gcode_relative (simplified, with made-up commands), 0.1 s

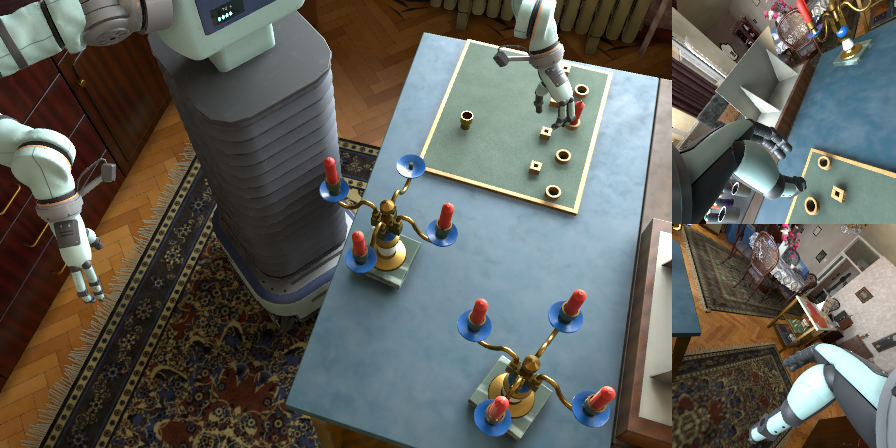R 360 -470 337, 0 0 -100, 90 -43 1, 81, tips 12 -8 104, 17 86 105, 4 87 105. L 510 406 215, 2 -2 -100, -100 -5 -2, 34, tips 12 -16 105, 20 -63 105, 5 -63 106. Base. Camera 986 -366 1258, -44 24 -87, 57 82 -6

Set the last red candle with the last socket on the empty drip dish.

T2 G91 G1 X-4.9 Y20.7 Z-9.6 A0.1 B0.3 C3.3 S34.7
